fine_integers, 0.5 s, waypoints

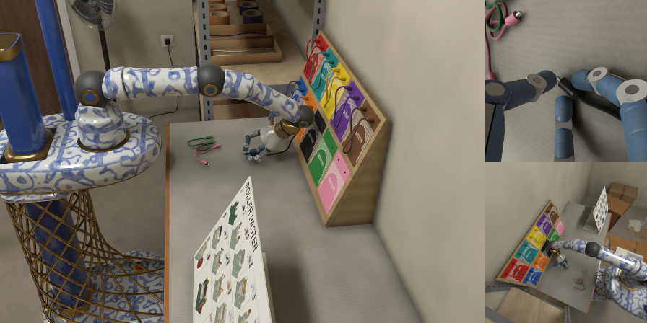R 529 67 16, -62 33 -71, 62 -34 -71, 19, tips 0 -19 147, 15 6 146, -16 6 146. Base. Camera 326 -1332 963, 10 81 -57, 99 -13 -1
52890,6731,1606,-20812,-12391,5168,1881,0,-1885,14666,1527,583,14560,-1596,594,14569,0,0,0

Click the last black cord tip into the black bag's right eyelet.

52790,6797,1131,-20807,-12400,5185,0,0,-1306,14666,400,507,14489,-350,501,14421,7,1,0
